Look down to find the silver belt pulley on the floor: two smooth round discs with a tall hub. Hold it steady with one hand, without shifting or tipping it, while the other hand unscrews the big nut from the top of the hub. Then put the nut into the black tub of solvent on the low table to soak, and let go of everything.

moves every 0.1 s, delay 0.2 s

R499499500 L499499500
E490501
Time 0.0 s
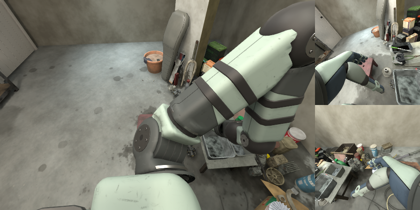C550 R622649230474549583595530511080t513490603i518589604m503590605r489590602e578562182 L558628328531592525561501421081t513510603i518411604m503411605r489410602e549522300 E586550

E466505
E432510
E401515
E382517
E381517
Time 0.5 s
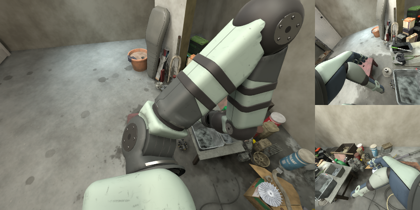C552 R620648252460549578591530528080t513490603i518589604m503590605r489590602e585561197 L540627337526592530574501433081t513510603i518411604m503411605r489410602e536522308 E576551

E397515
E428510
hold
hold
hold
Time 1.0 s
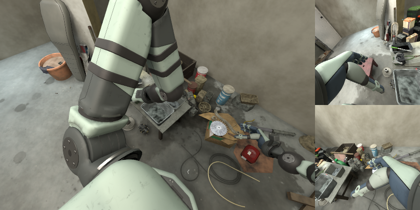C556 R590646313426549546564530571080t513490603i518589604m503590605r489590602e589559248 L478626344507592539598501481081t513510603i518411604m503411605r489410602e489520318 E545556

hold
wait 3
Rt506503501i500503499m500501500
Rt531522501i501508497m500508499r500503499
Rt549548489i503521488m500519496r499511496
Rt544570472i504527481m500530487r497524487
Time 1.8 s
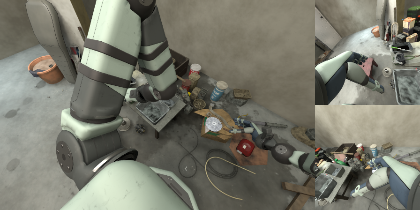C556 R587646316424549544561530573080t516491604i518590604m503590605r489590602e588559251 L474626344506592539599501484081t513510603i518411604m503411605r489410602e486520317 E543556

Rt512577460i504524481m500529483r496526483
Rt491556467i502515486m500517489r497519486
Rt483532481i501505494m501508493r498510490
Rt488512493m501505495r499505495
Rt492505498
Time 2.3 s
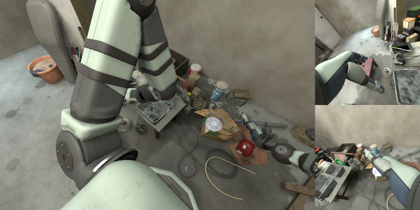C556 R587646316424549543561530573030t558579567i522620583m503625590r486618585e588559251 L474626344506592539599501484081t513510603i518411604m503411605r489410602e486520317 E543556

Ri500500499m500503497
Ri500500499 Li501500500r500509501
Lm501500500r500536496
Ri501504495 Li502500500m502500500r502554473
Ri501504495 Lr502546457
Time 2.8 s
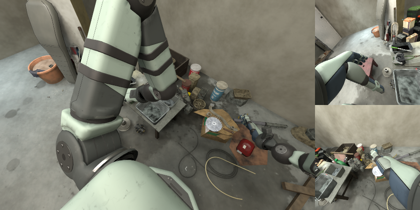C556 R587646316424549544561530573023t547587563i522617586m504629585r485622582e588559251 L474626344506592539599501484081t513510603i518411604m503411605r489415603e486520317 E543556

Lr502523461
Lr501505479
Lr500501493
Li500501501r500499495
L497503503499503501500t500497501i500506501m500504500
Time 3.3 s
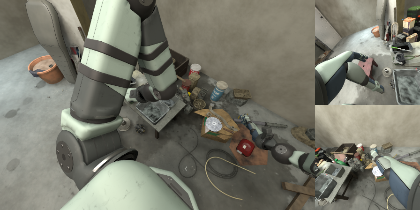C556 R587646316424549543561530573024t547587563i522618585m504629585r485622582e588559251 L474626344506592539599501484081t513511603i520411604m505411605r491467560e486520317 E543556

L492508509498507502500t500493501i500510501m500507500
L485514516497511502500t500490501i500511500m500510500
L479518521496514503500t500489500m500511500
L474521523496516504500t500494500i500501499m500502500
L471523522496517504500t500488501i500503501m500506500r500500499
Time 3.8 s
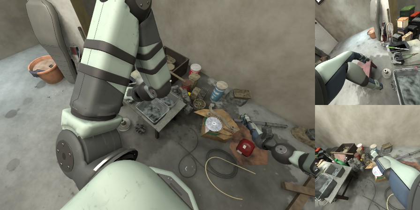C556 R587646316424549544561530573024t547587563i522618585m504629585r485622582e588559251 L469630349508594534596503472069t513503605i520423606m505419605r491466556e484523321 E543556

L468525522496517504500t500498500i500502500m500502500r500501500
L467525521496517504500t500498500i500503500m500505500
L465525520495517505500t500490500i500504500m500504500r500500499
L465525520495517505500t501476497i500511500m500511499r500500498
L466524520496517504500t500497500i500502500m500502500r500499500
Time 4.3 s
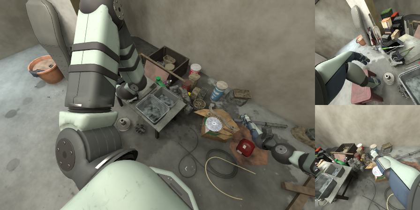C556 R587646316424549543561530573024t547587563i522618585m504629585r485622582e588559251 L453644361509597523582505443056t513495605i520426606m505425605r491467555e468533333 E543556

L466523520496517504500t500509500i500497500m500498500r500500501
L468523519495517505500
L470522518495517505500
L472520519495517504500
L475517519496517504500
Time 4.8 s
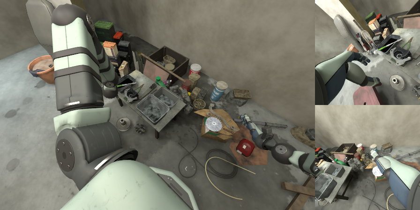C556 R588646316424549543561530573024t547587563i522618585m504629585r485622582e589559251 L436658372507599511560505421053t513493605i520427606m505427605r491466555e447542336 E543556

L480514517496516504500
L484511514496515504500
L489508512497512503500e493512501
L493505509498509502500
L497502505499505501500
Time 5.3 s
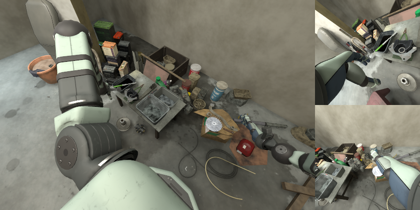C556 R588646316424549543561530573024t547587563i522618585m504629585r485622582e589559250 L424667381501600502535501406055t513495605i520427606m505427605r491466555e441552337 E543556

L499500502
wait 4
L500498499
hold
hold
hold
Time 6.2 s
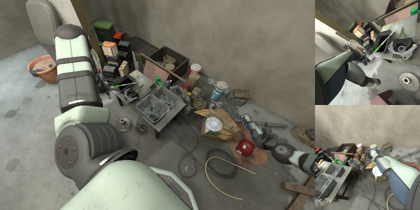C556 R588646316424549543561530573024t547587563i522618585m504629585r485622582e589559250 L423668383500600500529500404055t513495605i520427606m505427605r491466555e440554338 E543556

R500501499 L500500499
R500503499e500505500 L500503499e500504500
R500507499e500509500 L500507499e500509500
R500511499e500513500 L500510499e500512500
R500514499e500516500 L500513499e501515500
R500518499e500520500 L500517499e501520500
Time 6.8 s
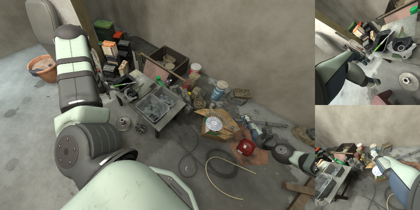C556 R588646316424549543561530573024t547587563i522618585m504629585r485622582e589559250 L423668383500600500529500404055t513495605i520427606m505427605r491466555e440553338 E543556

R500521499e500523500 L500521499e500523500
R500525499e500527500 L500525499e499526501
R500527500e501529501 L500527500e498528501
R500524500e501526500 L500523500e499525501
R500521499e501523500 L500521499e500523500
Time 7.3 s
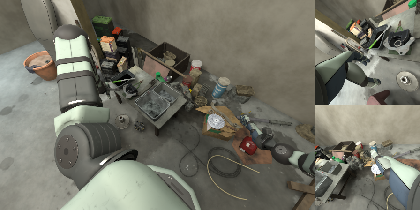C556 R588647316424549543561530573024t547587563i522618585m504629585r485622582e589559250 L423669383500600500529500404055t513495605i520427606m505427605r491466555e440553338 E543556

R500521499e500523500 L501520499e500522500
R500521499e500523500 L500521499e500523500
R500521499e500522500 L500520499e501522500
R500522499e500524500 L499522499e500524501
R500521500e500523501 L500521500e500523501
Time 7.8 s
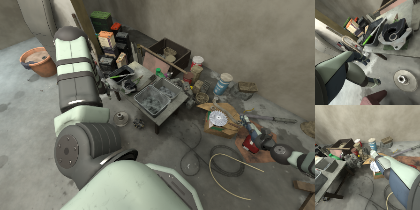C556 R588648316424549543561530573024t547587563i522618585m504629585r485622582e589560250 L423669383500600500529500404055t513495605i520427606m505427605r491466555e439554338 E543556

R500518500e500519501 L500517500e500519500
R500516499e500517500 L500514499e500517500
R500517499e500518500 L500516499e500518500
R500516499e500518500 L500516500e500518500
R500517499e500519500 L500517499e500519500
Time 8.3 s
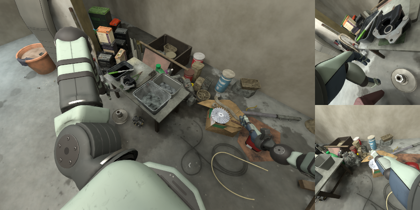C556 R588649316424549543561530573024t547587563i522618585m504629585r485622582e589560251 L423670383500600500529500404055t513495605i520427606m505427605r491466555e439555338 E543556

R500517499e500519500 L500517499e501519500
R500518499e500520500 L500518500e501520500
R500520500e500522500 L500519500e500521500
R500521500e500523501 L500521499e500523500
R500522499e500523500 L500521499e500523500
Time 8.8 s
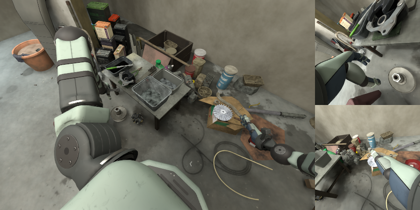C556 R588648316424549543561530573024t547587563i522618585m504629585r485622582e589560251 L423669383500600500529500404055t513495605i520427606m505427605r491466555e439554338 E543556

R500521499e500523500 L500521500e500523500
R500522499e500524500 L500521500e500523500
R500521500e500523500 L500521500e500523500
R500521500e500523500 L500520499e500522500
R500522500e500523500 L500521499e500523500
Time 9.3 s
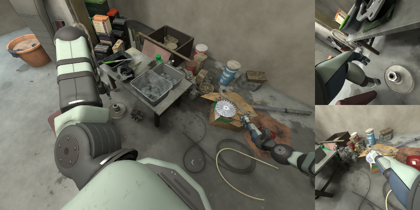C556 R588648316424549543561530573024t547587563i522618585m504629585r485622582e589560251 L423669383500600500529500404055t513495605i520427606m505427605r491466555e439554338 E543556

R500522499e500524501 L500522500e500524501
R500519499e500521500 L500519500e500521501
R499517500e500519500 L500517500e500519500
R500519500e500520500 L500518499e500520500
R500519499e500520500 L500518499e500520500
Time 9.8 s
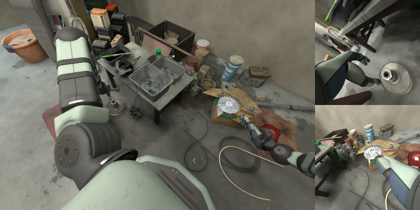C556 R588648316424549543561530573024t547587563i522618585m504629585r485622582e589560251 L423670383500600500529500404055t513495605i520427606m505427605r491466555e439555338 E543556

R500515499e499517500 L500515500e501517500
R500511500e499514500 L500511500e502514500
R500508500e499510500 L500507500e502509500
L500503500
hold
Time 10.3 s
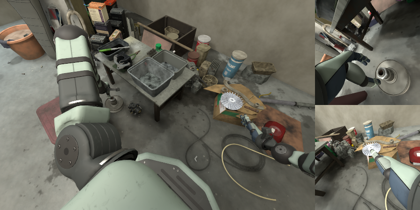C556 R588647316424549543561530573024t547587563i522618585m504629585r485622582e589559251 L423668383500600500529500404055t513495605i520427606m505427605r491466555e440554338 E543556

hold
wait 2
L500500499t500501499i500498499
L501507498t500501500
L503515498t500494500i500502500m500504500r500500499
L502522499500501500500t500498500i500502500m500501500r501500500
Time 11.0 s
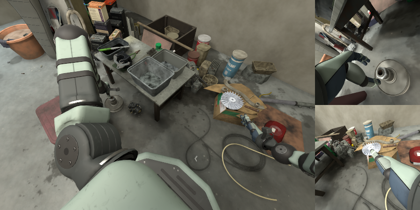C556 R588647316424549543561530573024t547587563i522618585m504629585r485622582e589560251 L423668383500600500529500404056t513495605i520426606m505427605r491466555e440554338 E543556

L501523499t500496500i500505500m500504500
L500520499500500500500t500495500m500503500
L500514500t501484499i500508500m500509499r500500498
L500509500t500499500i500501500m500501500r499500500
L500505500
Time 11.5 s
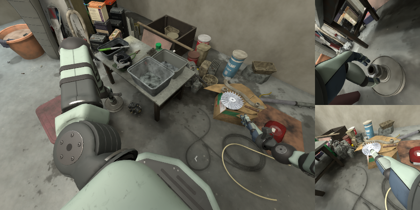C556 R588647316424549543561530573024t547587563i522618585m504629585r485622582e589560251 L424679382500600500528500404049t513491605i520430605m505430605r492466555e437564339 E543556

L500502500t499508500i500498500
Lt500504500r500500501
L500499499
Lt500498500i500502500m500502500
Lt500495500i500505500m500505500
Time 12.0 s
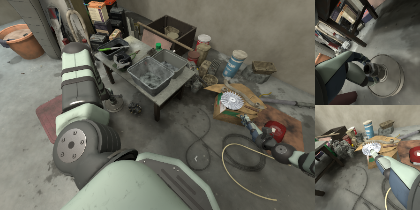C556 R588647316424549543561530573024t547587563i522618585m504629585r485622582e589560251 L424682382500600500528500404046t513490605i520431605m505431605r491466555e437567339 E543556

Lt500495500
Lt500495500i500505500m500505500
Lt500496500i500505500m500505500
Lt500496500i500505500m500505500
Lt500496500i500505500m500505500
Lt500495500i500505500m500500499
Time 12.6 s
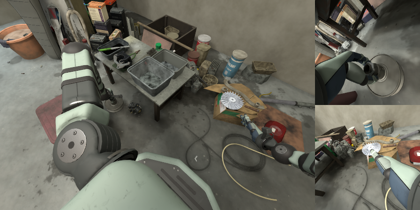C556 R588647316424549543561530573024t547587563i522618585m504629585r485622582e589560251 L424682382500600500528500404034t513485605i520437605m505438605r492466556e437567339 E543556

Lt500499500i500501500m500501500
Lt501486496i499506498m500508497r500500499
Lt502474491i499513496m500513496r500500497
Lt502477493i499512497m500511496
Lt502478493i499513497
L500496500t502476492i498514496m499511496r500500498
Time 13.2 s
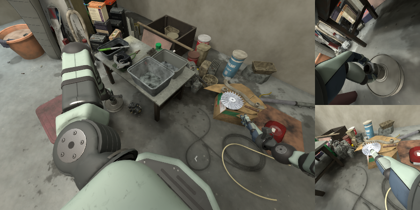C556 R588647316424549543561530573024t547587563i522618585m504629585r485622582e589560251 L424682382500600500528500404027t513480604i520440605m505441605r491466555e437567339 E543556

L500493500r500500498
L501489500t503475491i498515496m499512496r500500498
L501485501t503471489i498516495m500513495r500500498
L500487502t504468486i498518494m500515494r500500498
Lt504466485i498519494m500515493r500499498
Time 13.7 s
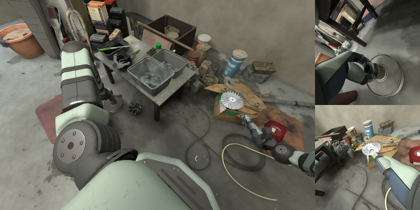C557 R588647316424549543561530573024t547587563i522618585m504629585r485622582e589560250 L424681381500600499528499404026t513480604i520441605m505442605r492466551e437566338 E543556

Lt504464484i497522493m499518493r500499498
hold
L500494500
L499487499500498500500r500499499
L499476497500497500500
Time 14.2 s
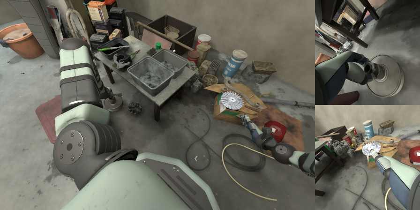C557 R588647316424549543561530573024t547587563i522618585m504629585r485622582e589560250 L424679382500600500528500404025t513480604i519441605m504443605r491465548e437564338 E543556

L500468494501496500500
L502464489501494500500
L506462482500492500500
L511461475500491500500
L517467469500491500500
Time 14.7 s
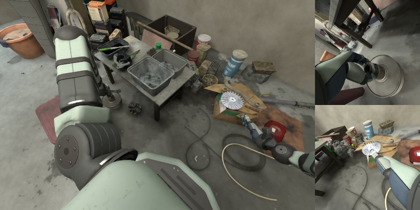C557 R588647316424549543561530573024t547587563i522618585m504629585r485622582e589560250 L424668379500600500534500406025t513480604i519441606m503443605r491464547e440553337 E543556

R499500499 L522475466500492500500
R495504498501497498500 L526482464499493500500
R491507496502494496500 L529487464500494500500e520491498
R488511495502491494500 L531493465500495500500e524500502
R486513494502490492500 L533496465e533507505
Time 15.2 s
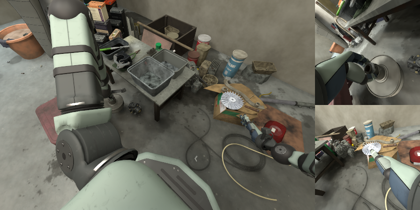C557 R587647315424550542560529574024t547587563i522618585m504629585r485622582e589560251 L434654363500600500548500413025t513480604i519441606m503443605r491464547e450537334 E543556

R485514493502489492500 L534499467499498500500t503463483r500499499e545510505
R486513493503488492500 L535501467
R488513494503488492500 L535503469500498500500
R489511494502489492500 L535505470
R490512494502489492500 L536507471500500499500
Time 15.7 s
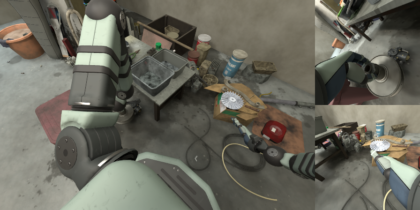C557 R580654312425558530548518586024t547587563i522618585m504629585r485622582e587565253 L451654344500600500553500415025t513480604i519441606m503443605r491464547e471540336 E543556

R491511495503488492500 L537507471500501499500
R491510495503488493500 L538508474500501500500
R492510495502489493500 L538509476500502500500
R494510495502489492500 L539509478500503500500e534511470
R494510495503489492500 L540509480500503500500e526506473
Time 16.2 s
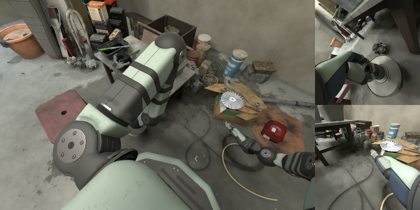C556 R574661309429568517530508595024t547587563i522618585m504629585r485622582e584570256 L471659329500600500552500415025t512480604i519441606m503443605r491463546e509555325 E543556

R494509495503489492500 L541510482500504500500e521504475
R495509496502488492500 L542511484500505499500e513506484
R495508496502488492500 L542511488500505499500e506508493
R495508496503489492500 L544511492500506500500t502464483m501517492e502510499
R496508496503489492500 L544511496500507500500e502509499
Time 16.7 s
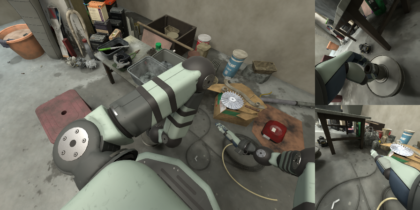C556 R571667306437578505510501599024t547587563i522618585m504629585r485622582e581574258 L493666319500600500546500411025t512480604i519441606m503443605r491463546e523561311 E543556

R496508496502489492500 L543510499500507499500e504507495
R496507497503488492500 L540507503500507499500e504504494
R496507496503488492500 L535506505500506500500e501505499
R496507496502489492500e500502500 L529504508501505500500e497510504
R497506497502489492500 L523502508500504499500
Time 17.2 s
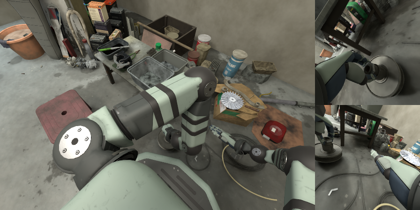C556 R569672304449586497488496599024t547587563i522618585m504629585r485622582e578577259 L516674317500600499535499406025t510480604i519442606m504443605r491463546e525566309 E543556

R497506497503489492500 L517500508500503499500
R495506497503488492500e499502501 L513499506t505464484
R495506497503488492500e500500500 L507502503501501500500
R496506497503489492500e501500500 L503506501
R494506497503489492500e497500502 L500508500
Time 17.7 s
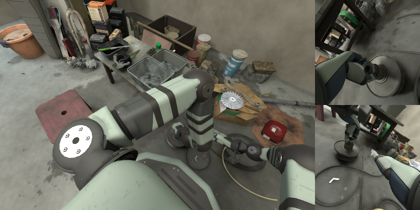C556 R568676302464593492466495594024t547587563i522618585m504629585r485622582e577577260 L527677320500600500529500404025t510480604i519442606m504443605r491463546e525569309 E543556

R495505497503489492500e497499502 L500508500t504471490i499516495m501514494
R494505498502489492500e498499502 L500504500t501490498i500506499m501505499
R493506498502489492500e497498502 L500501500499501500500t500500499i500499500m500499500
R492506498503488492500e495499503 Lt500500499
R491506498503488492500e493497503 Lt500499500i499498500m499499500
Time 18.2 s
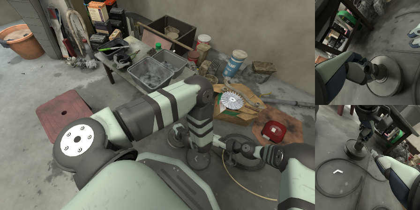C556 R565680301480597491446497584024t547587563i522618585m504629585r485622582e576576261 L528682321500600501528501404026t510481605i519442605m504443605r491463546e525573309 E543556

R489506498503489492500e493498504 L500500499500501500500t500499500m500498500
R489506498503489492500e493498504 Lt500501500i500497500m500496501
R489505498502490493500e495498503 Lt501505500i500494500m500492501r500501502
R489504499502491494500e494498503 L500499499500501500500t502509500i501491500m501487500r500501504
R492503500502493495500e496499502 L499497499t502509500i501490500m502483500r500501504
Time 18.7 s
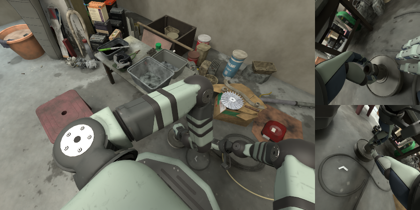C556 R561684300496600494429502571024t547587563i522618585m504629585r485622582e572575263 L528682321500600500527500404030t510483604i519439606m503441605r491463546e525573309 E543556

R494502499501495496500e498499501 L499494499500503500500t501505500i501494500m502492500r500501504
R496500499 L500492500500507499500t501502500i501498500m501499500r500501504
L500492500500513499500m500503500r500501504
L500495500500524500500m500503500r500501504
L500498500500534500500e493497511
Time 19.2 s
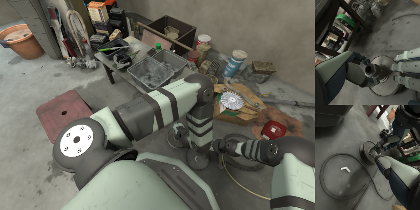C556 R557686299505600496422506562024t547587563i522618585m504629585r485622582e570574264 L528680321500600500521500402052t512492604i520429606m505427605r492465552e525571309 E543556

L500499500500537500500e488498518
L500499500500537500500
L500499500500535500500
L499500500500531500500
R500500500 L500499500501525500500
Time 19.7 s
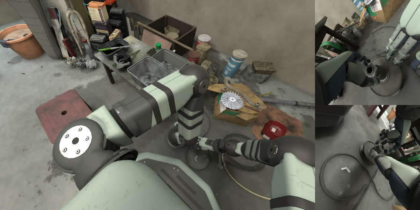C556 R557686299505600496422506562024t547587563i522618585m504629585r485622582e570574264 L528679321500600499464499407050t513492604i520429606m505430605r492466556e522567314 E543556

L500498500501513499500
hold
hold
hold
hold
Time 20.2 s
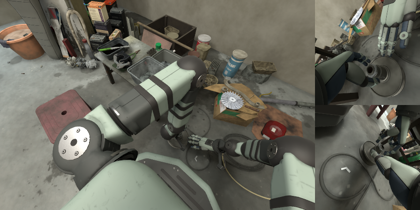C556 R557686299505600496422506562024t547587563i522618585m504629585r485622582e570574264 L528679321500600500434500425050t513492604i520429606m505430605r492466556e519563316 E543556

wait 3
R499501501
R495505503
R492510504501500500500
R493512505
R495512504
R498511501
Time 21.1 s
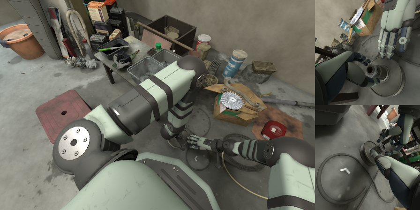C556 R556689301505600496422506562024t547587563i522618585m504629585r485622582e570576264 L528679321500600500434500425050t513492604i520429606m505430605r492466556e519563316 E543556

R500510499
R502508499
R502507499
R501507498
R501507499i500502497
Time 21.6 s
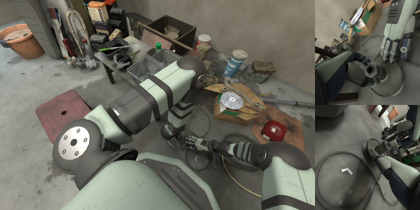C556 R554694301504600497422506562024t547587563i523618584m504630584r485622582e569583263 L528679321500600500434500425050t513492604i520429606m505430605r492466556e519563316 E543556

Rm499497504
R500504498498500498500i499501498m498496505
hold
Ri499497502
R500504499i499500498m498495506 Lt500497500i500502500m500503500
